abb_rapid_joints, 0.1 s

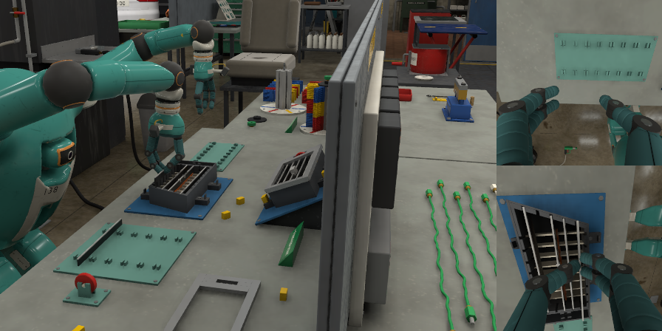R joints 136 49 -90 97 -63 84 74, 461 -29 82, -9 0 -100, -100 1 9, 0, tips 0 -6 145, 12 8 146, -12 8 146. L joints 118 105 -71 107 -70 102 -59, 435 400 143, 0 0 -100, -3 -100 0, 60, tips 0 39 145, 12 -38 147, -12 -38 147. Torso joints 372. Base. Camera 972 -1312 554, -21 92 -32, 97 22 0
T_ROB_R: MoveAbsJ [136.2,49.0,-90.4,97.5,-62.7,84.1,74.5], vmax, fine, tool0;
T_ROB_R: g_MoveTo 0.0;
T_ROB_R: Set_thumb [0.0,-6.1,144.8];
T_ROB_R: Set_index [11.5,7.8,146.1];
T_ROB_R: Set_middle [-11.5,7.8,146.1];
T_ROB_L: MoveAbsJ [117.8,104.5,-70.7,107.3,-70.0,101.7,-59.2], vmax, fine, tool0;
T_ROB_L: g_MoveTo 59.8;
T_ROB_L: Set_thumb [0.0,39.1,145.5];
T_ROB_L: Set_index [11.5,-37.7,146.5];
T_ROB_L: Set_middle [-11.5,-37.9,146.8];
Set_torso [372.0];
Set_base [0.0,0.0,0.0];

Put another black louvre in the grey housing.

T_ROB_R: MoveAbsJ [135.8,48.6,-90.5,97.6,-63.1,83.5,74.8], vmax, fine, tool0;
T_ROB_R: Set_thumb [0.0,17.7,130.1];
T_ROB_R: Set_index [11.5,-11.4,136.6];
T_ROB_R: Set_middle [-11.5,-11.5,136.6];
T_ROB_L: MoveAbsJ [117.7,104.6,-70.7,107.2,-69.9,101.7,-59.3], vmax, fine, tool0;
T_ROB_L: g_MoveTo 60.1;
T_ROB_L: Set_thumb [0.0,39.0,145.6];
T_ROB_L: Set_index [11.5,-37.7,146.7];
T_ROB_L: Set_middle [-11.5,-38.2,146.8];
